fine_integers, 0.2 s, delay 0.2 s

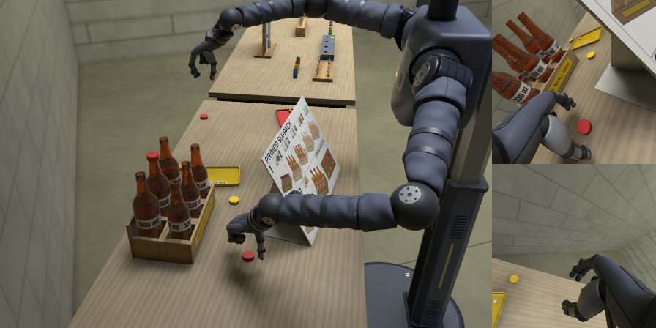R 740 -164 315, 0 0 -100, 95 -32 0, 44, tips 14 17 124, 24 76 125, 6 77 125, -10 40 66, -22 39 60. L 507 365 47, 0 0 -100, -79 61 0, 82, tips 15 2 125, 23 -94 126, 6 -96 125, -10 -40 66, -21 -39 60. Base. Camera 350 1270 903, 14 -83 -54, -99 -16 -2
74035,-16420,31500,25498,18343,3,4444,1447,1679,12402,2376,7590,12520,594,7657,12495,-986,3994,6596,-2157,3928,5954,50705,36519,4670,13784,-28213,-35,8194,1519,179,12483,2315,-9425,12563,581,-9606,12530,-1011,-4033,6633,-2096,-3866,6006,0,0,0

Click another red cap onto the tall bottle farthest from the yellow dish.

74056,-16414,31482,25498,18344,0,4501,1453,1671,12403,2335,7665,12513,590,7678,12491,-992,4038,6525,-2133,3930,5966,50727,36391,1639,13790,-28209,-27,4634,1519,-1595,12467,2373,-7518,12549,679,-7593,12532,-1020,-4058,6620,-2060,-3858,6014,3,0,0
